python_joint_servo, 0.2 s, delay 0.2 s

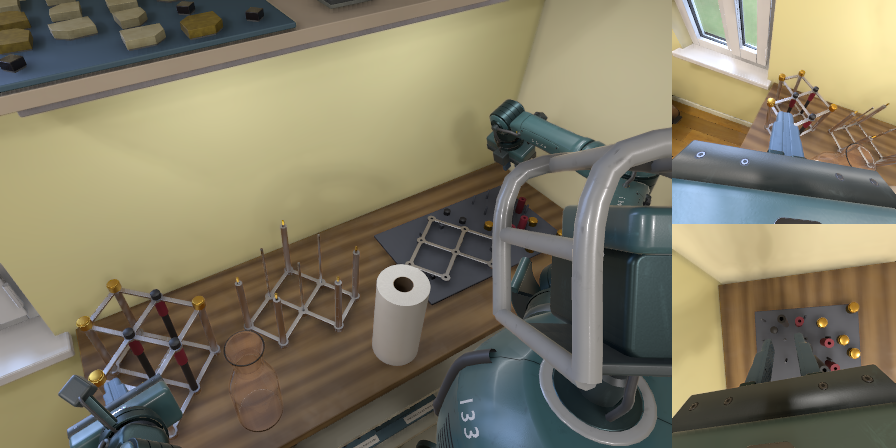R joints 116 98 -119 70 -118 84 87, 252 -777 157, -16 -41 -90, -93 37 0, 29. L joints 87 67 -81 124 50 -50 -129, 537 205 317, 82 -30 -49, -34 -94 1, 0. Torso joints 324. Base. Camera 123 308 906, 38 -62 -69, -85 -52 -1
right.servo_j([2.023, 1.717, -2.077, 1.224, -2.065, 1.463, 1.521])
right.gripper.move(0.029)
left.servo_j([1.522, 1.171, -1.405, 2.167, 0.875, -0.881, -2.246])
left.gripper.move(0.000)
torso.move(0.324)
base.move(0.000, 0.000, 0.000)

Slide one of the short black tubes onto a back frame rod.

right.servo_j([1.972, 1.641, -2.127, 0.995, -1.972, 1.333, 1.423])
